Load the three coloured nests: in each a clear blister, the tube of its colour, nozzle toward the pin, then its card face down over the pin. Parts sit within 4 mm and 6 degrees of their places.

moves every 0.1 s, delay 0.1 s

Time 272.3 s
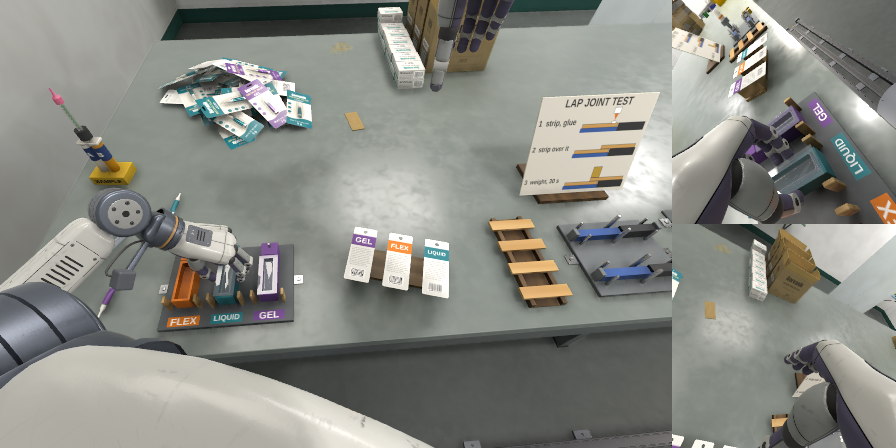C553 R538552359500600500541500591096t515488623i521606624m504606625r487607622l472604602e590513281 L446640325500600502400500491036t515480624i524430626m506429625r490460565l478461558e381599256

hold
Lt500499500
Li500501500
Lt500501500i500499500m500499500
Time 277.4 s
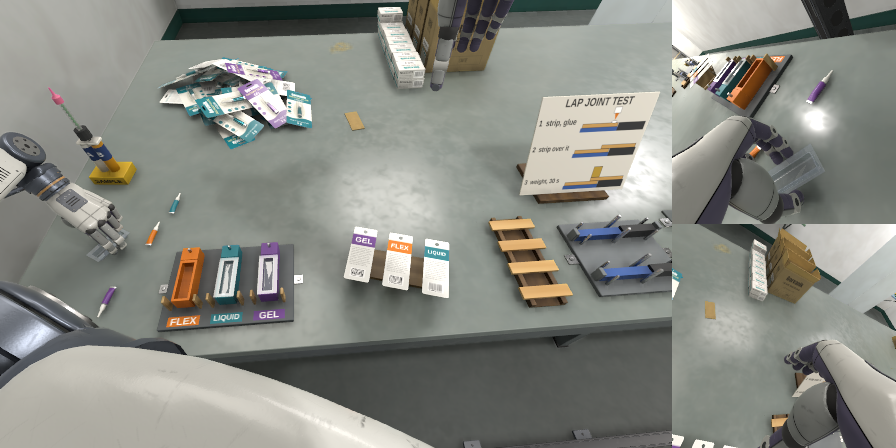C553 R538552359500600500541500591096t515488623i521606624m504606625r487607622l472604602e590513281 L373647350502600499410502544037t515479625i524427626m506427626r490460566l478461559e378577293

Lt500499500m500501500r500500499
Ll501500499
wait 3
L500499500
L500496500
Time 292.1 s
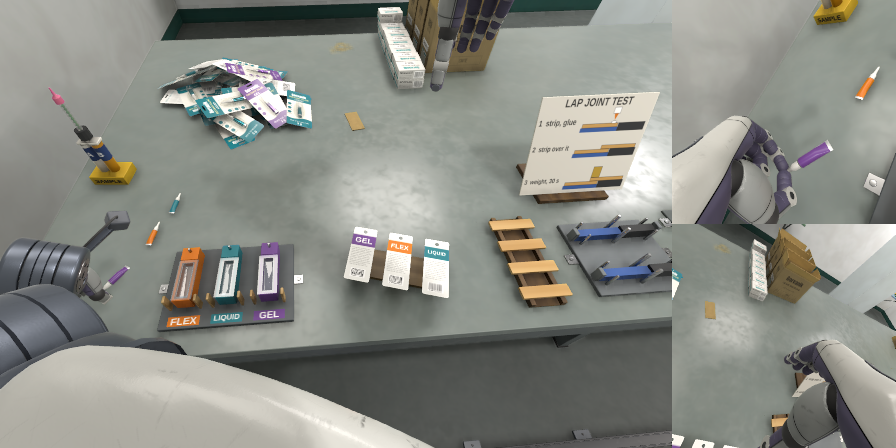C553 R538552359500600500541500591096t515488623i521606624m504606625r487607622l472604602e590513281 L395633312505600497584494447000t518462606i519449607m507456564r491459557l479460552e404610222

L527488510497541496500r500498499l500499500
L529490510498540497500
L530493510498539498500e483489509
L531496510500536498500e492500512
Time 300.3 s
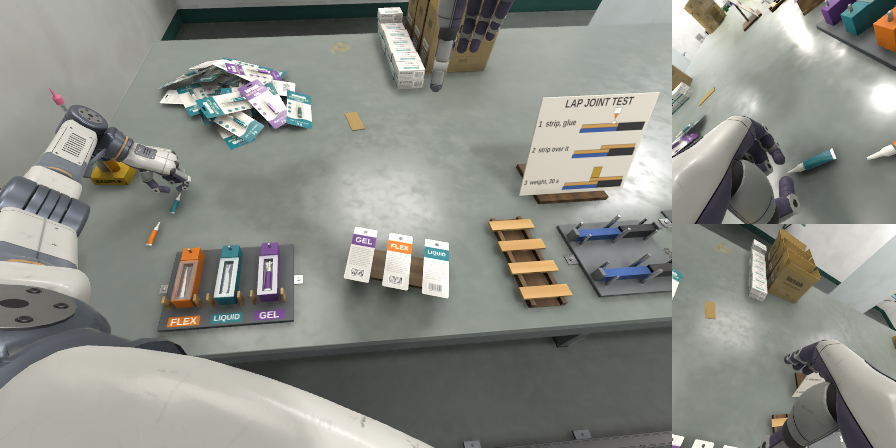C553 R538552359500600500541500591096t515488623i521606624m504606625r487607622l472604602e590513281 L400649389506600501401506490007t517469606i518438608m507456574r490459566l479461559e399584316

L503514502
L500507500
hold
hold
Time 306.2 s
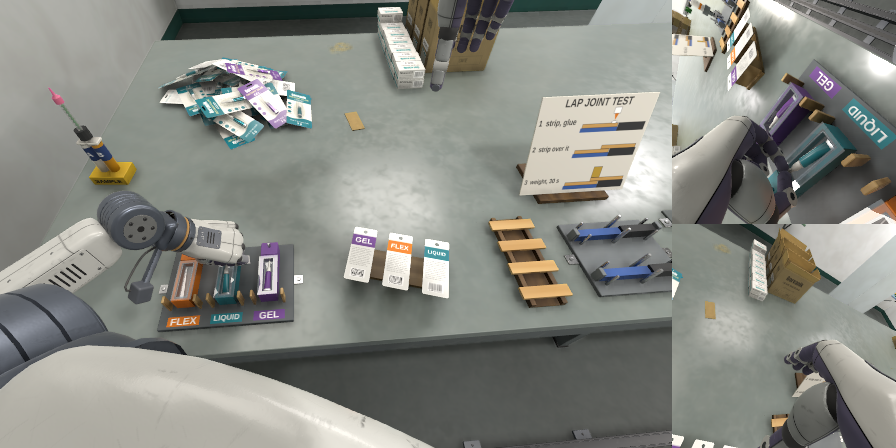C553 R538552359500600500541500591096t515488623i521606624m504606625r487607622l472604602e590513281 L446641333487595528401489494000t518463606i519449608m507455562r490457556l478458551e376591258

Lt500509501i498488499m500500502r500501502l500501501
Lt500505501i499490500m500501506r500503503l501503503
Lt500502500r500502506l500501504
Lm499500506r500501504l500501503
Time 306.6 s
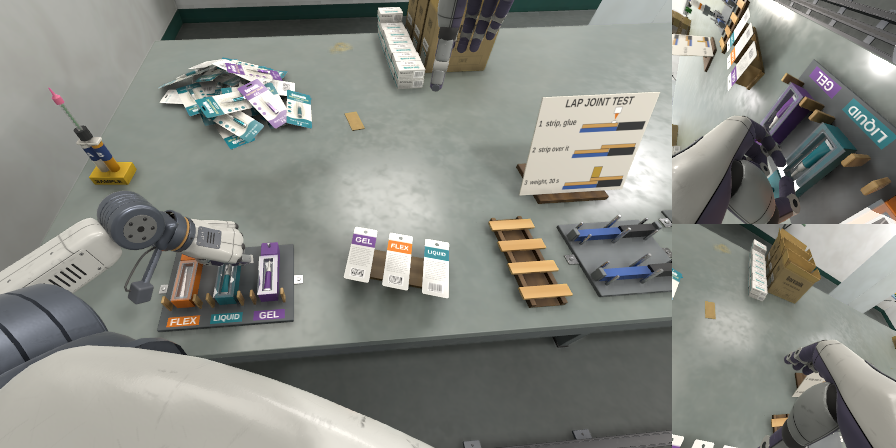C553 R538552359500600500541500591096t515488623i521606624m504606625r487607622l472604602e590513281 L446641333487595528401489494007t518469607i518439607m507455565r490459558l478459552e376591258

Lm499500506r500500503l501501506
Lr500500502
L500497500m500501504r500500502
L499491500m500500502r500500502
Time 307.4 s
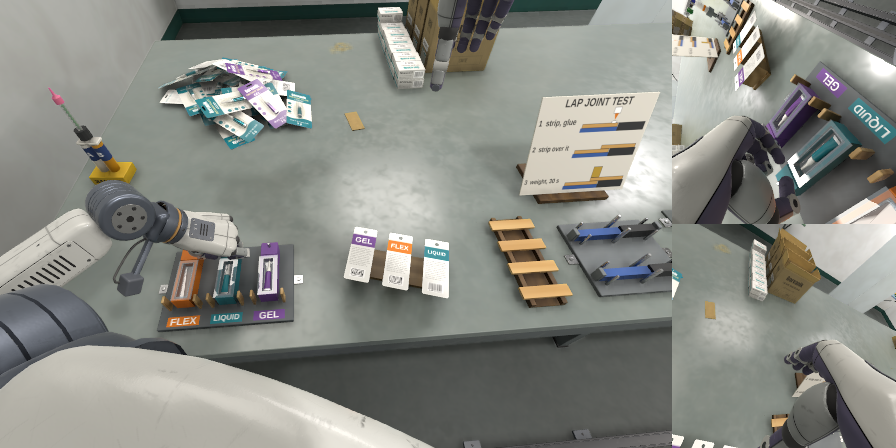C553 R538552359500600500541500591096t515488623i521606624m504606625r487607622l472604602e590513281 L443635334488595527401489494007t518469606i518437608m506456574r490460565l479461559e375589259

L453498528493498495500
L450502529493498495500
L451504529493498495500
L451506528493498495500
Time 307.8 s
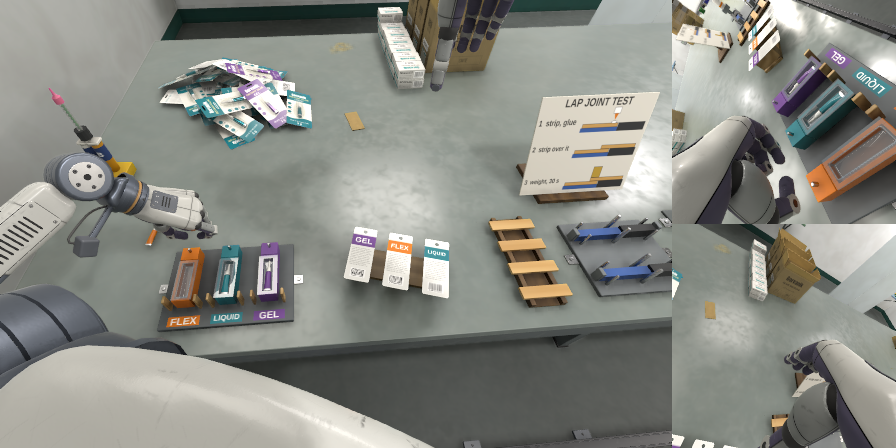C553 R538552359500600500541500591096t515488623i521606624m504606625r487607622l472604602e590513281 L426632344494598518400495492007t518469606i518437608m506456574r490460566l479461559e374587262

L452510528493498496500
L453514528493498496500e500489530
L454518527494498496500e501489533
L456521526494498496500
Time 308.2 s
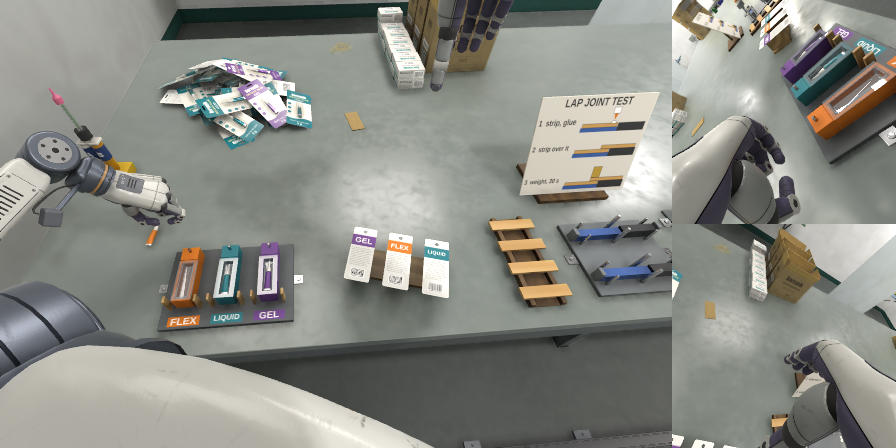C553 R538552359500600500541500591096t515488623i521606624m504606625r487607622l472604602e590513281 L408636355501600508400501490007t518469606i518437608m506456574r490460566l479461559e374584272

L462520521495498497500
L472515516497498498500
L483510509498499499500
hold
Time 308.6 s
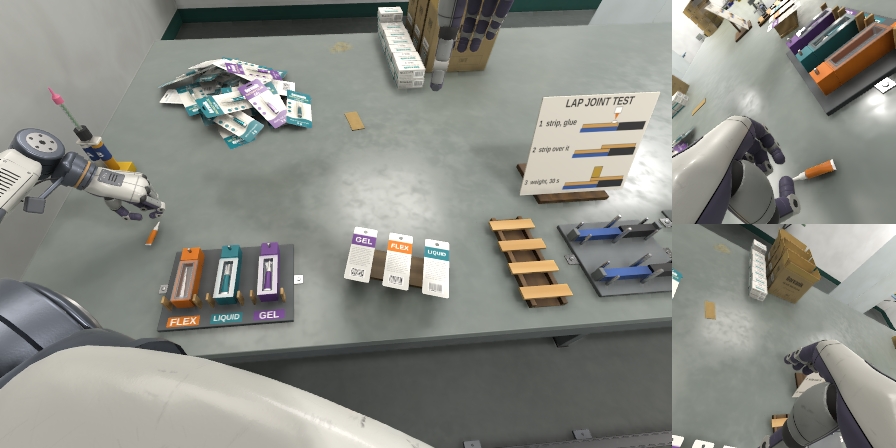C553 R538552359500600500541500591096t515488623i521606624m504606625r487607622l472604602e590513280 L393643363506600502401506487007t518469606i518437608m506456574r490460566l479461559e377582285

hold
hold
hold
L504505502500501500500
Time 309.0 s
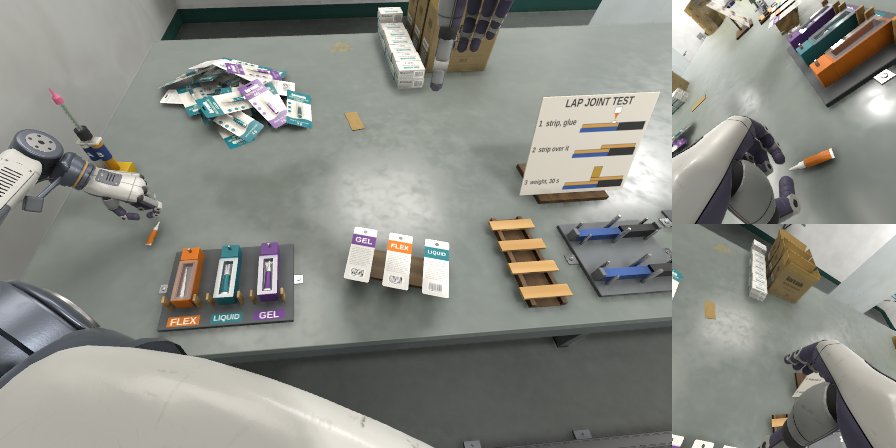C553 R538552359500600500541500591096t515488623i521606624m504606625r487607622l472604602e590513281 L391644364506600501401506487007t518469606i518437608m506456574r490460566l479461559e378582287

L508510504500503500500
L511516504500504500500
L511520504500503500500
L507519502500502500500
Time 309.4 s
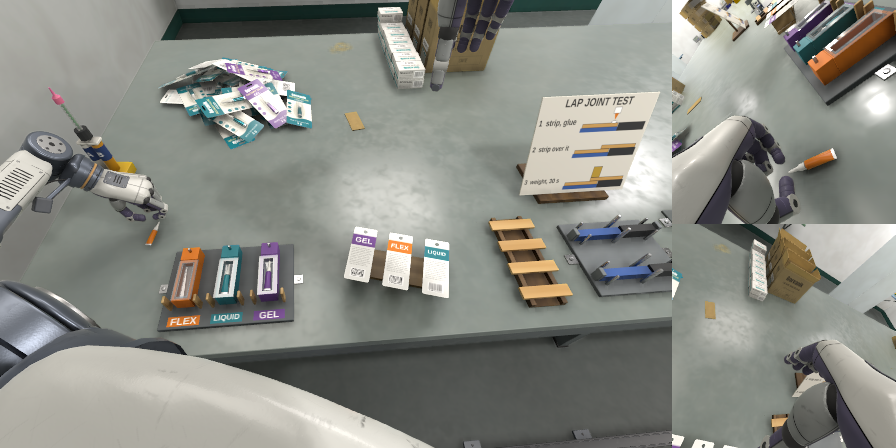C553 R538552359500600500541500591096t515488623i521606624m504606625r487607622l472604602e590513281 L394648365506600501401506491007t518469606i518437608m506456574r490460566l479461559e380584289

L503514501
L500507500
L500503500
hold
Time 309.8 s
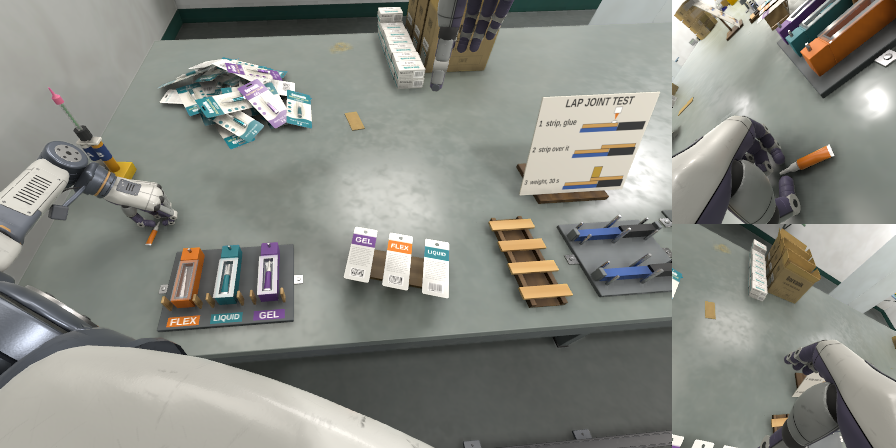C553 R538552359500600500541500591096t515488623i521606624m504606625r487607622l472604602e590513281 L396653366506600500400506492006t518468606i518437608m506456574r490460566l479461559e382588291

hold
Lt500496501i500505500
hold
L500502500i500505500
Lt500498500i501505500
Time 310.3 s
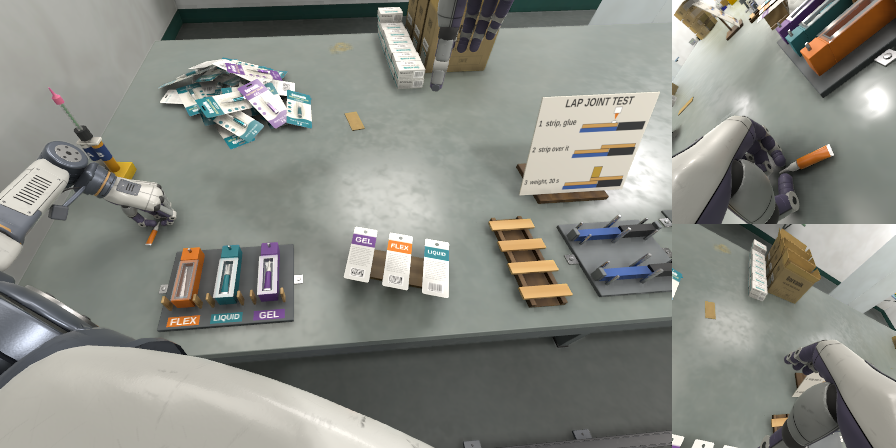C553 R538552359500600500541500591096t515488623i521606624m504606625r487607622l472604602e590513281 L396653366506600501400506492001t518465606i518441608m506456574r490460566l479461559e382588291

Li501505500
Lt500504500i501505500
Li500505500
Lt500499500i500501499
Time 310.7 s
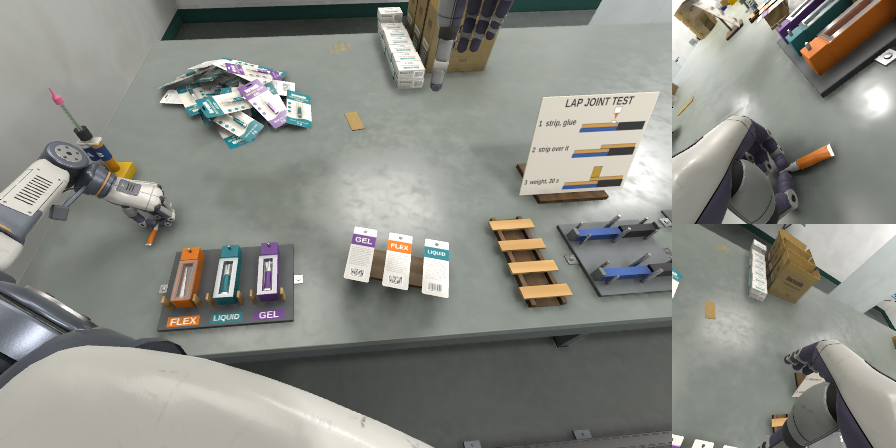C553 R538552359500600500541500591096t515488623i521606624m504606625r487607622l472604602e590513281 L396654366506600501400506492000t518465605i519447608m506456574r490460566l479461559e382588291

Lt500495499i500502498m500500497r500499498l500499498
L499501500t501493498i501503497r500500497l500500497
L500497500m500500497
L500491500i501504499m500500497r500500497l501500497
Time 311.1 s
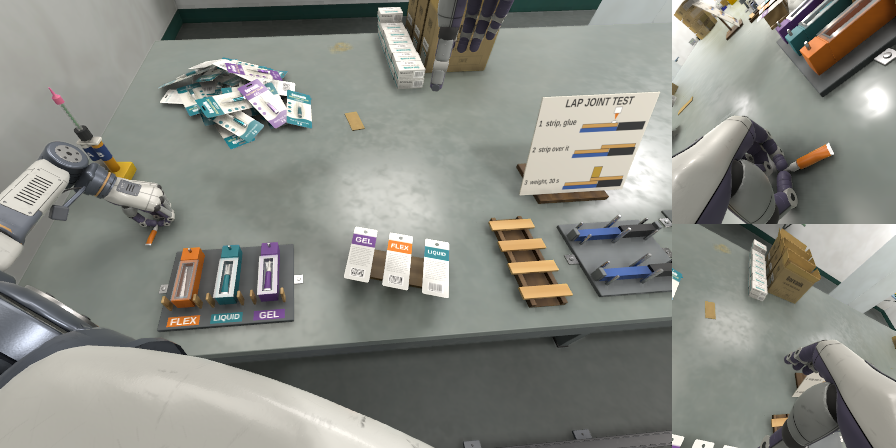C553 R538552359500600500541500591096t515488623i521606624m504606625r487607622l472604602e590513281 L396654366506600500400506492000t518463605i519448606m506456571r490460563l479461557e382588291

L500481500t500496499m500500497r500500497
L500472500i500504498m500500497l501499498
L501460499t500495498i500505498m500500497r500500497l500500498e487479493
L504453497501499499500t501494498m500500497l500500498
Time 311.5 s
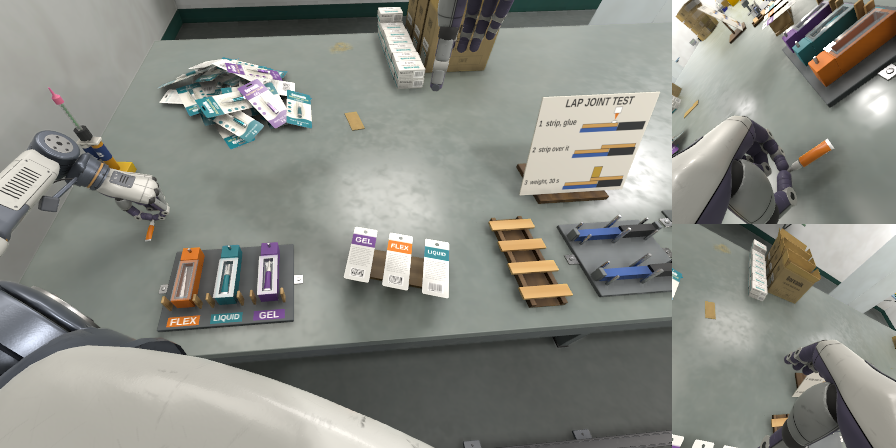C553 R538552359500600500541500591096t515488623i521606624m504606625r487607622l472604602e590513281 L395645366506600501400506492000t518462605i519449607m506456568r490460560l479460554e380585290

L512458488503498499500i501505497m500500497r500499497l500500498e488494475
L519469478505497499500i501505497m500500497l500499498e493512463
L526481469507496499500
L531492463509495498500m500499498r499499499l500499499
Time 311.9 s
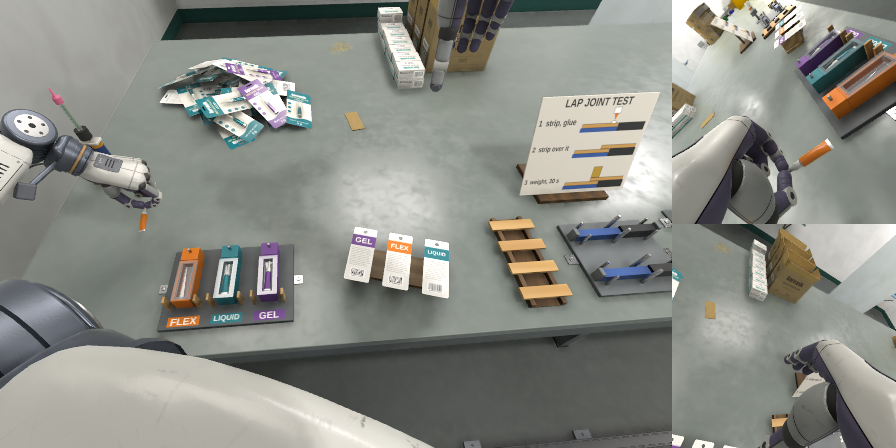C553 R538552359500600500541500591096t515488623i521606624m504606625r487607622l472604602e590513281 L401630360507600506401507490000t518462606i519449608m506456564r491459557l479460552e375582281

L536499458510495498500
L537501456511495498500
L537501457510495499500r500499499l500499499
L537501459510494499500
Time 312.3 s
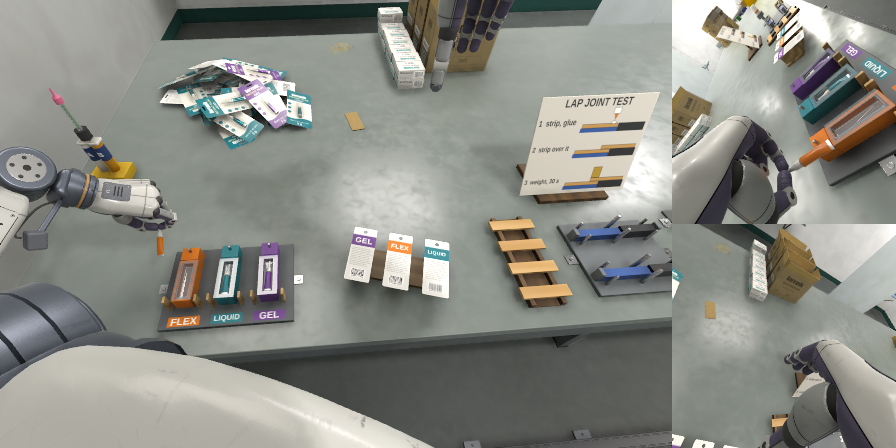C553 R538552359500600500541500591096t515488623i521606624m504606625r487607622l472604602e590513281 L415629344507598520402511484000t518462606i519449608m506455563r490458557l478459551e378594258

L531501466508495499500
L523501475506497499500
L513501486503499499500
hold
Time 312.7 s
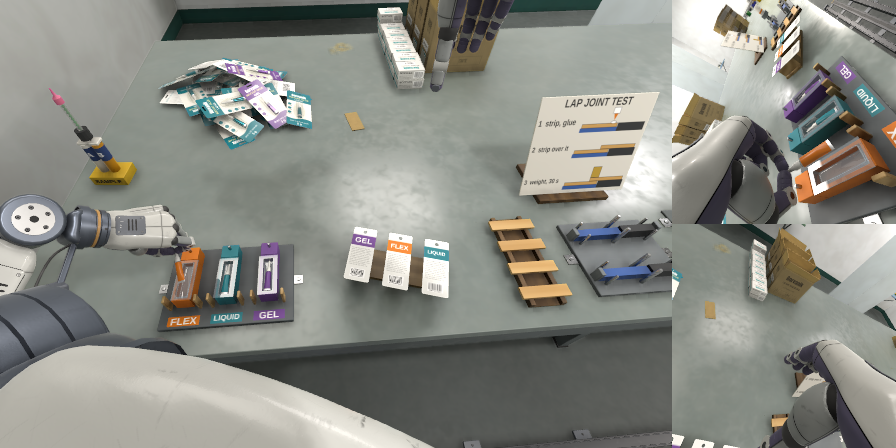C553 R538552360500600500541500591096t515488623i521606624m504606625r487607622l472604602e590513281 L425629333506595531403513479000t518462606i519449608m506455563r490458556l478458551e385600238

hold
L500500500
hold
L500500500500500501500
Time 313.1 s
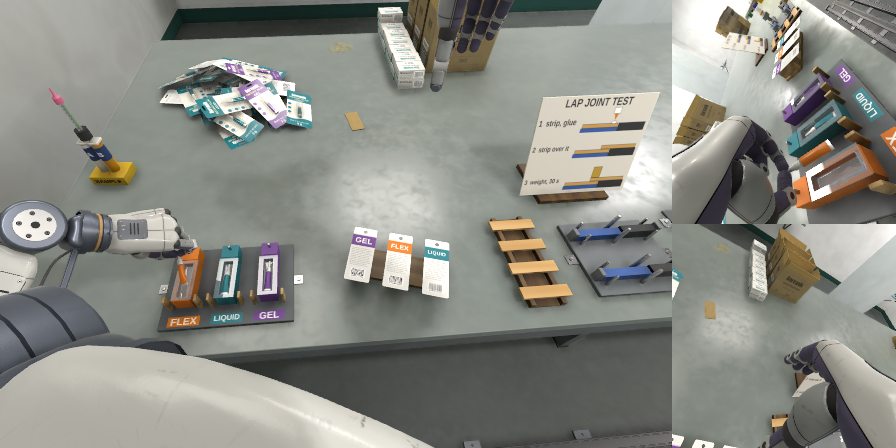C553 R538552359500600500541500591096t515488623i521606624m504606625r487607622l472604602e590513281 L426630332507595531403514479000t518462606i519449608m506455563r490458556l478458551e387601236

L500502500500502503500
L500505500499504506500e491491507
L500508500497507512500e485486513
L499511499496508515500
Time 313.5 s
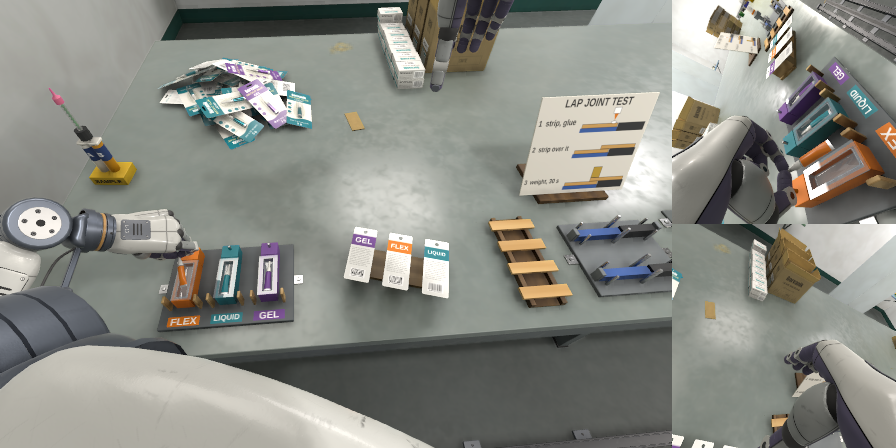C553 R538552359500600500541500591096t515488623i521606624m504606625r487607622l472604602e590513281 L426631332503595530402508482000t518462606i519449608m506455563r490458556l478458551e385599237

L500515499497508514500
L500517499498506510500
L500515500499503506500
L499512500
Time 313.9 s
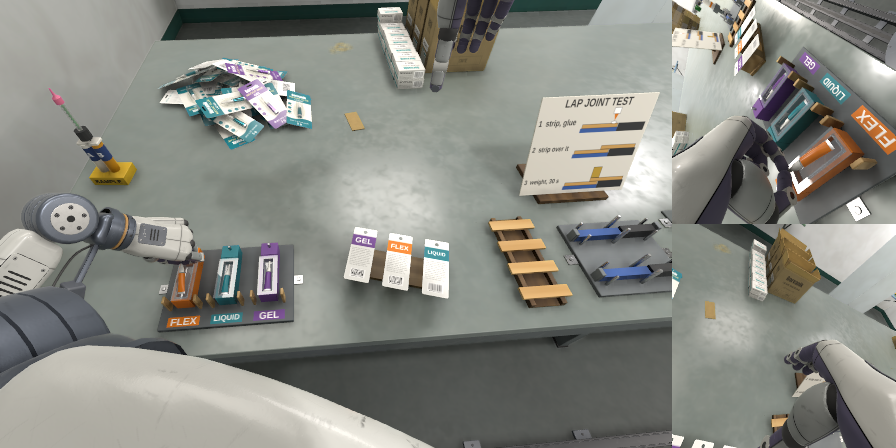C553 R538552359500600500541500591096t515488623i521606624m504606625r487607622l472604602e590513281 L425637331489596527401491492000t518462606i519449608m506455563r490458556l478458551e380595243

L500510500
L500508500
L500505500
hold
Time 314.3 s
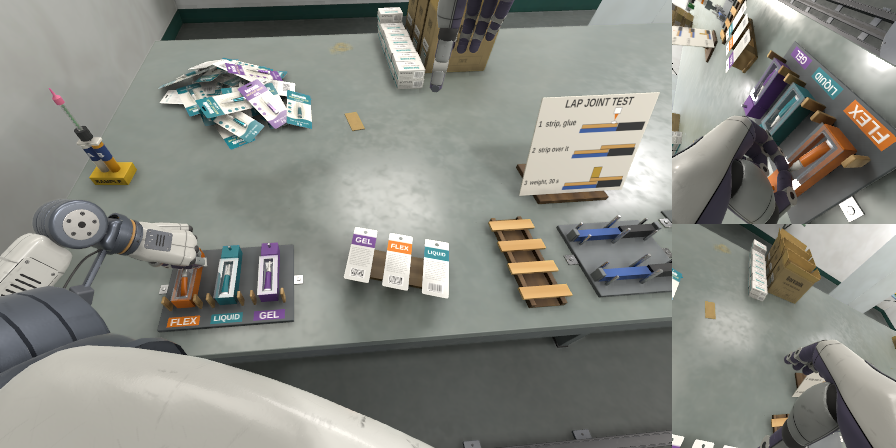C553 R538552359500600500541500591096t515488623i521606624m504606625r487607622l472604602e590513281 L425641331488596527401489492000t518462606i519449608m506455563r490458556l478458551e381595244

hold
Lt500495497r500499500
Lt500497499i501503499
Lt500501500i500499500r500501500
Lt500503500i500498500r500501500
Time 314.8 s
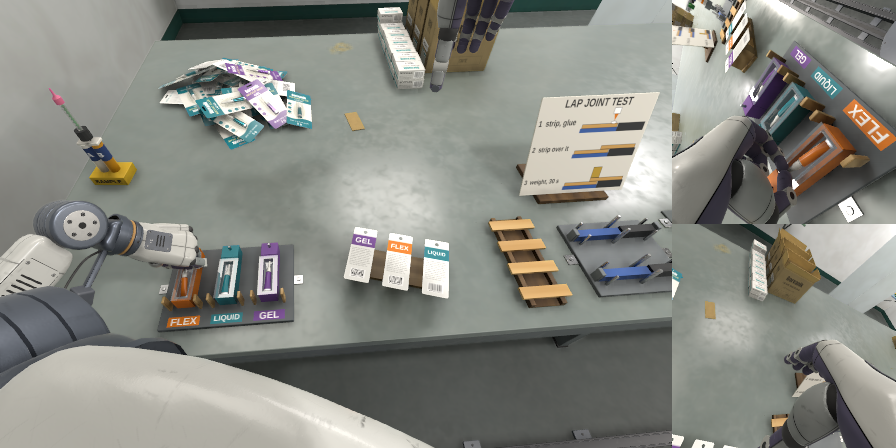C553 R538552359500600500541500591096t515488623i521606624m504606625r487607622l472604602e590513281 L425641331488596527401489492000t518462606i519449608m506455563r490457556l478458550e381595243

Lt500505501i499495500
Lt500508502i498489500m500501503r500501502l500501502
Lt500504500m500501506r500501503l500502505
Li499494500m500500507r500501507l500501504
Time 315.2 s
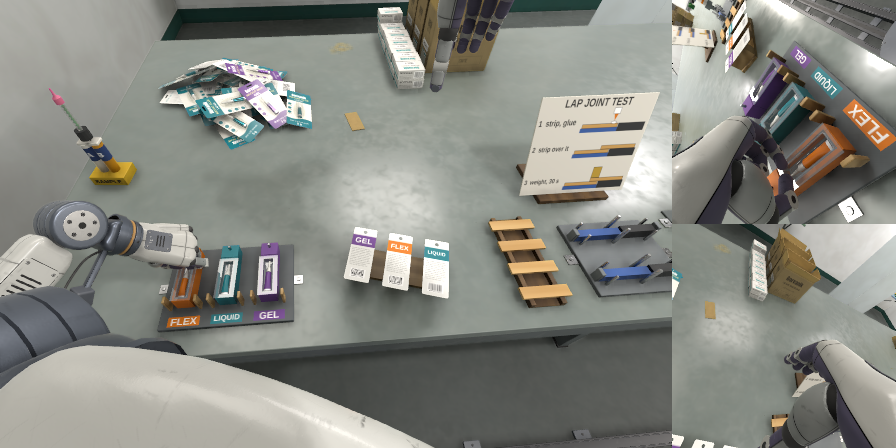C553 R538552359500600500541500591096t515488623i521606624m504606625r487607622l472604602e590513281 L425641331488596527401490492002t518467607i519443608m506455563r490458556l478458551e381595243

Lt500500499m500500506r500501506l501501506
Lm500500505l501501504
Lm500500502r500500502l501501504
L500496500m500500502r500500502
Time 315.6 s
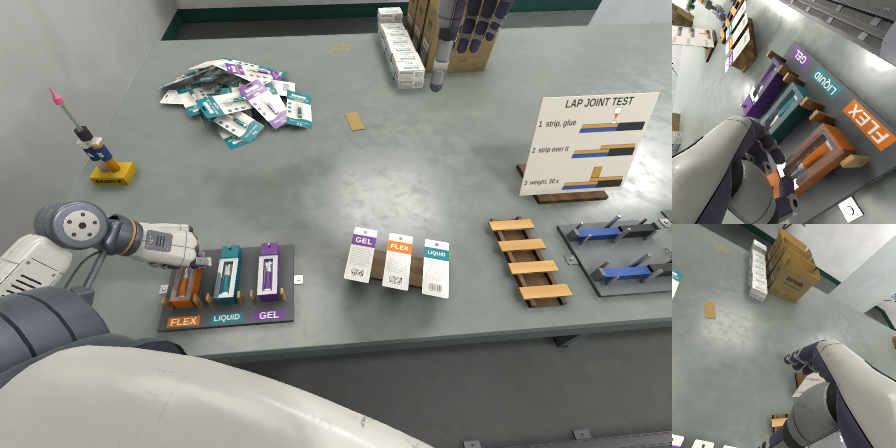C553 R538552359500600500541500591096t515488623i521606624m504606625r487607622l472604602e590513281 L425641331488596527401490492007t518469606i518437608m506456571r490460563l479461557e381595243

L500489500m500500502r500500502
L508477502499500499500
L519467504496500498500
L534465506492500497500
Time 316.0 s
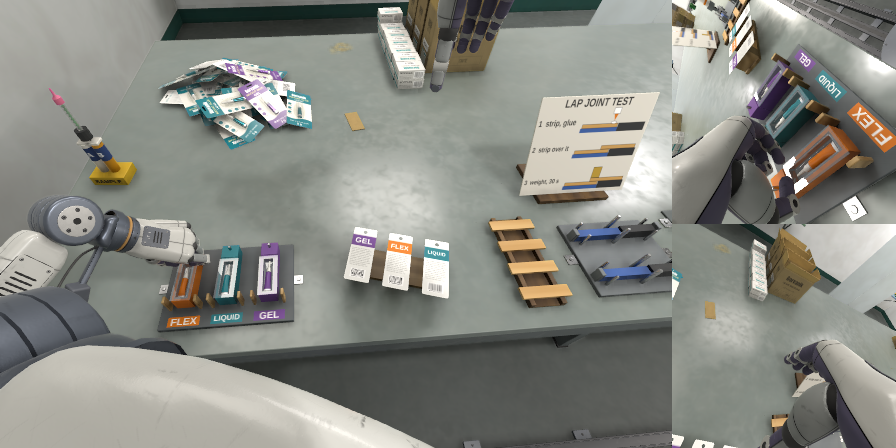C553 R538552359500600500541500591096t515488623i521606624m504606625r487607622l472604602e590513281 L426637331488596526401490492007t518469606i518437608m506456574r490460565l479461559e380595244

L545471508489499496500
L544480508489499496500
L533487506492499497500
L519493502
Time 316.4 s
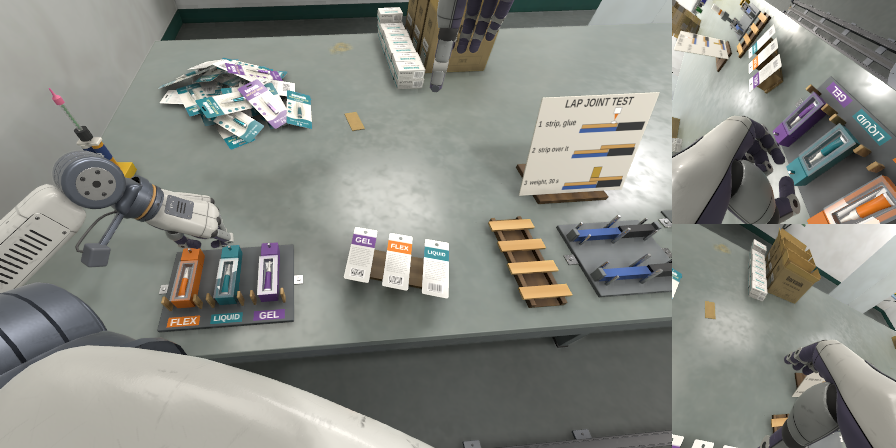C553 R538552359500600500541500591096t515488623i521606624m504606625r487607622l472604602e590513281 L442625333492599514401493492007t518469606i518437608m506456574r490460566l479461559e376591262

L508497500498500499500
hold
L500500501500500499500
hold
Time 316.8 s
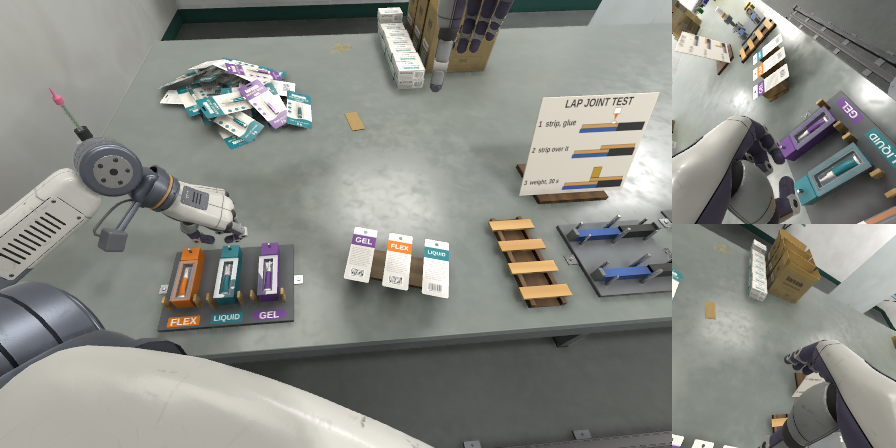C553 R538552359500600500541500591096t515488623i521606624m504606625r487607622l472604602e590513281 L447623334493599510400494492007t518469606i518437608m506456574r490460566l479461559e376589268

hold
R500497500 L500497499e499495500
R500491500e500491500 L500491499e499489500
R500484500e500484500 L500484500e499483500
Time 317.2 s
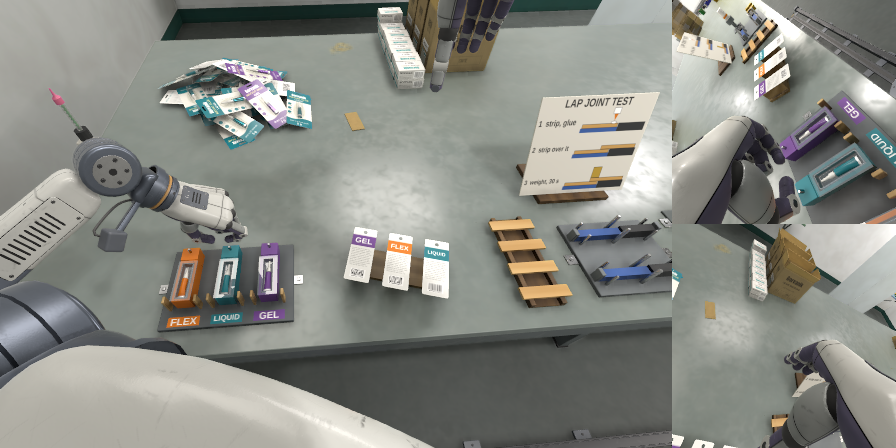C553 R538552359500600500541500591096t515488623i521606624m504606625r487607622l472604602e590513281 L447623334494599510400495492007t518469606i518437608m506456574r490460566l479461559e376589268

R500478500e500479500 L500479500e500479501
R500474500e499476500 L500474500e500477501
R500472500e499475499 L500472500e500476501
R500474499e499476499 L500473500e500476501
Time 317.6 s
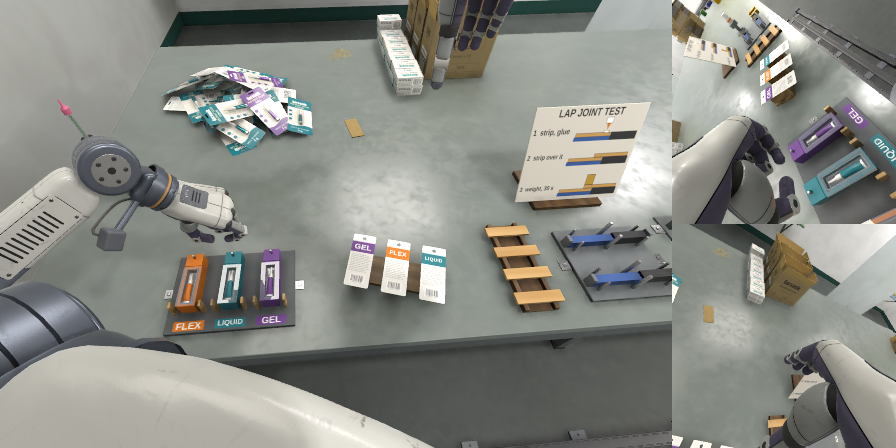C553 R538551360500600500541500591096t515488623i521606624m504606625r487607622l472604602e590513281 L447622334494599510400495492007t518469606i518437608m506456574r490460566l479461559e376588268

R500478499e500478500 L500478500e500478500
R500479500e500478500 L500479500e500478500
R500478501e500478500 L500479500e500478500
R500478500e500478500 L500479500e500478500
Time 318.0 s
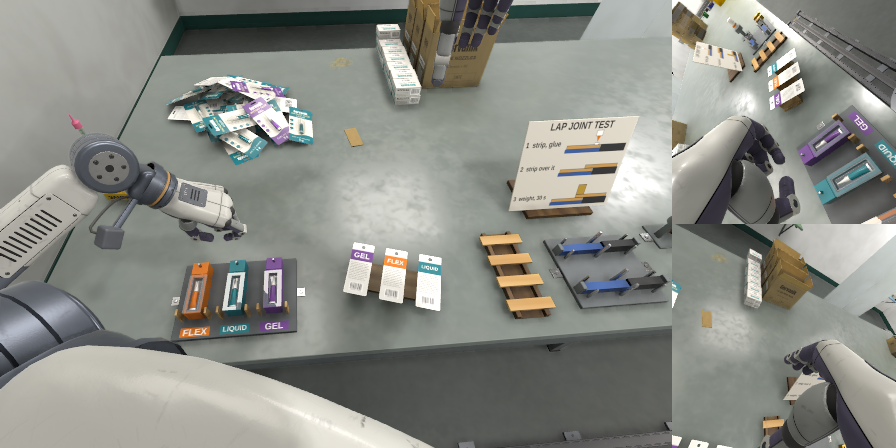C553 R538550359500600500541500591096t515488623i521606624m504606625r487607622l472604602e590512280 L447621334494599510400495492007t518469606i518437608m506456574r490460566l479461559e376588268

R500478500e500479500 L500478500e500478500
R500480500e501479500 L500479500e500478500
R500479500e500478500 L500479500e500478500
R500479500e500478500 L500479500e500479500
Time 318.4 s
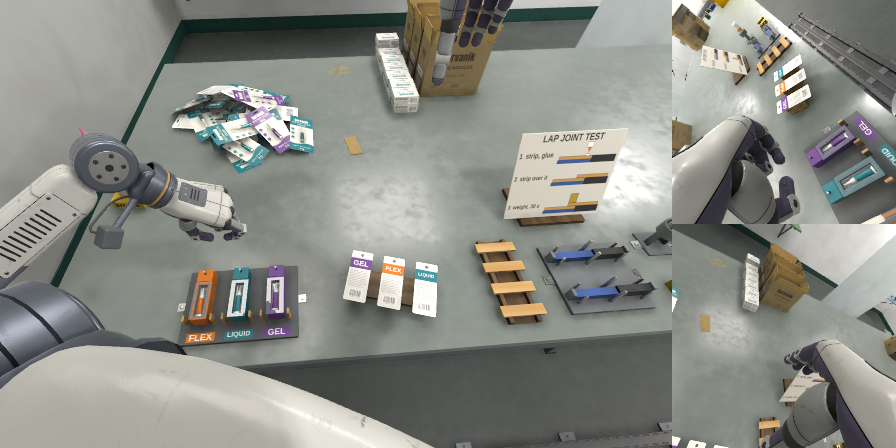C553 R538550360500600500541500591096t515488623i521606624m504606625r487607622l472604602e590512280 L447621334494599510400495492007t518469606i518437608m506456574r490460566l479461559e376588269

R500479500e500479500 L500479500e500479500
R500479500e500479500 L500478500e500479500
R500479500e500479500 L500479500e500479500
R500479500e500479500 L500480500e500479500
